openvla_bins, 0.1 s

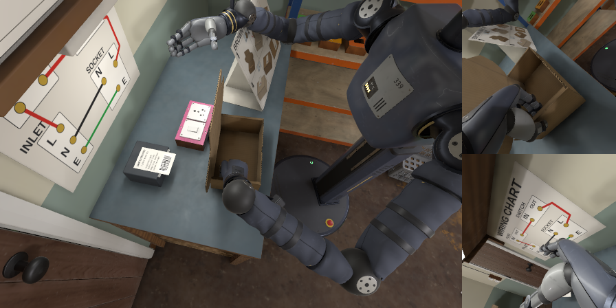R -99 -281 594, -18 83 -53, -98 -11 15, 96, tips 15 -12 123, 21 106 124, 4 106 125, -13 107 122, -28 104 102. L 7 87 719, -22 42 88, -18 87 -46, 6, tips 15 -36 124, 21 -57 125, 4 -56 125, -13 -55 122, -28 -53 109. Base. Camera 751, 5 -46 -89

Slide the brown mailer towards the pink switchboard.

128 128 128 128 128 128 255 128 128 128 128 128 128 128 128 128 128 128 128 128 128 128 128 139 122 128 126 125 0 128 127 128 128 128 128 128 128 128 129 129 128 128 128 128 128 128 128
